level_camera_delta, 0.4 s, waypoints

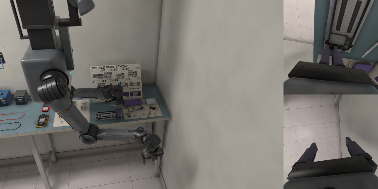R 96 1050 860, 6 97 25, 96 -13 26, 94. L -141 1078 1305, 0 100 0, -20 0 98, 14. Base. Camera 1106, 2 56 83, 100 -3 0

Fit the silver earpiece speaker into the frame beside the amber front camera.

R500500500 L501489500500501500500
